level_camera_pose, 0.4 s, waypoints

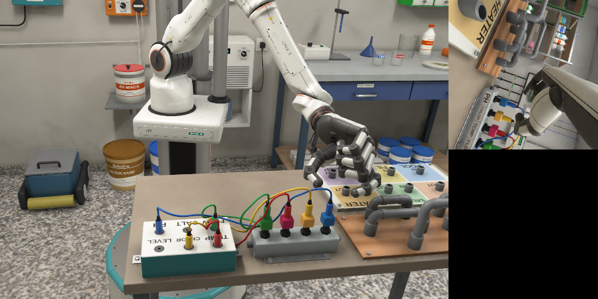R 248 419 693, -44 33 -83, 87 -6 -49, 36, tips 19 27 164, 21 106 166, 9 61 105, -14 56 93, -30 55 83. Base. Camera 547, 1 43 90, 100 -3 0
R562605423456533417587494451036t500500500i500500500m500500500r500500500l500500500 B500500500

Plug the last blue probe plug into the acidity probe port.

R568597434455533417587494451037t502498502i500501501m500500501l500501502
